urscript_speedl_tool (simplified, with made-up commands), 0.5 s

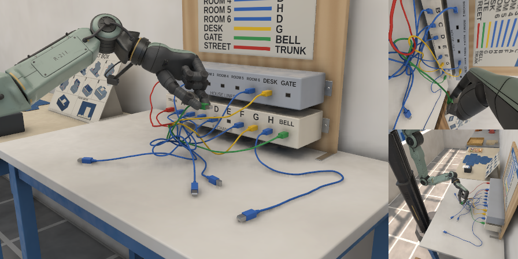R 10 193 911, 55 65 -52, 74 -9 67, 1, tips 18 42 149, 21 70 152, 8 54 75, -14 52 68. Base. Camera 366, 0 27 96, 100 2 0

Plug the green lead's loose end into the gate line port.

speedl(in_tool([-0.070, 0.071, 0.004, -0.56, 0.08, -0.46]), a=5)
rq_move(255)
set_thumb([0.000, 0.000, 0.000])
set_index([0.000, 0.000, 0.000])
set_middle([0.000, 0.000, 0.000])
set_ring([0.000, 0.000, 0.000])
set_base([0.000, 0.000, 0.000])
